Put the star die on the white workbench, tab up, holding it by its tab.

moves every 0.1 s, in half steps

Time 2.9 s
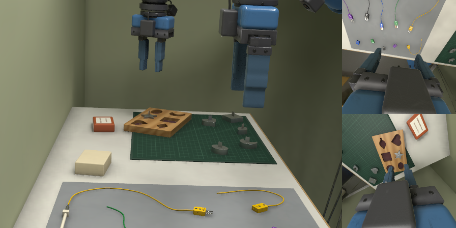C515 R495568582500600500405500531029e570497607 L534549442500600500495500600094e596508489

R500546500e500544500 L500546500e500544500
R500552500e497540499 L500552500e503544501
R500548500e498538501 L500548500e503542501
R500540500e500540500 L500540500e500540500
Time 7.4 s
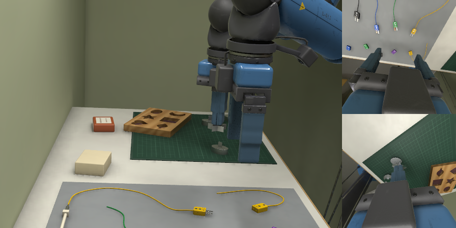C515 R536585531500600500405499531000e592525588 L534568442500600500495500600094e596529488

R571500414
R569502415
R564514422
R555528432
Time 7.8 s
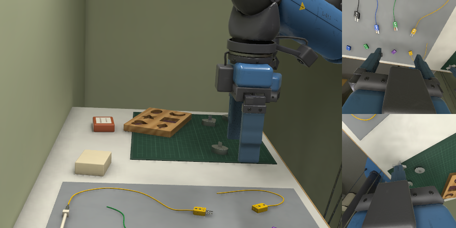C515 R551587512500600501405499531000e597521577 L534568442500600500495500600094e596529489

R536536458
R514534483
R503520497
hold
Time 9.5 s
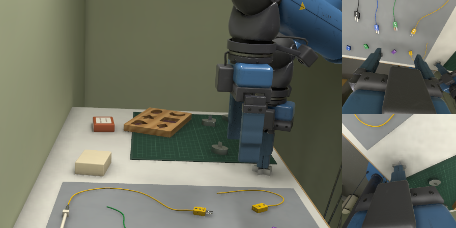C515 R556598506500600500405500531000e596515571 L534568442500600500495500600094e596529488

hold
hold
hold
hold
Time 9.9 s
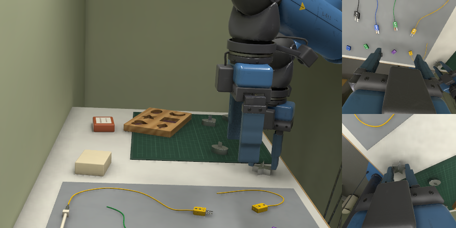C515 R556598506500600500405500531034e596515571 L534568442500600500495500600094e596529488

hold
R500496500
R500482500
R501462502
R501436502
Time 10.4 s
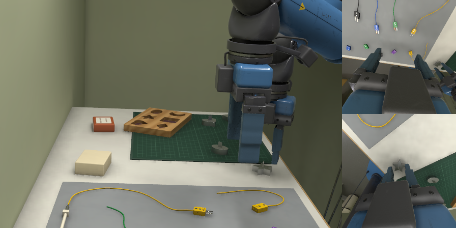C515 R556594506500600500405500531034e597517572 L534568442500600500495500600094e596529488

R500418500
R500428500
R500450500
R500476500
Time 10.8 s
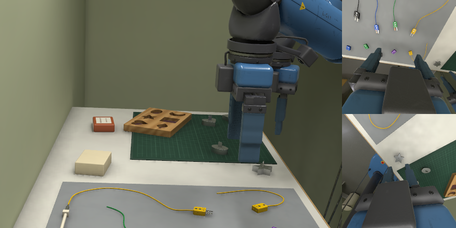C515 R556579506500600500405500531034e598519574 L534568442500600500495500600094e596529488

R500492500
hold
hold
hold
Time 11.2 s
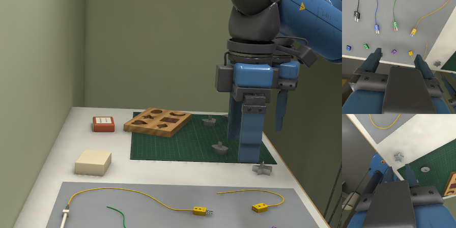C515 R555578506500600500405500531034e598519574 L534568442500600500495500600094e596529488

hold
hold
hold
hold
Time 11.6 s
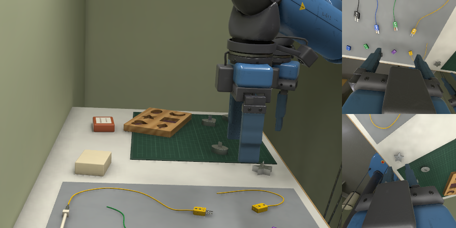C515 R555578506500600500405500531034e598519574 L534568442500600500495500600094e596529488

done
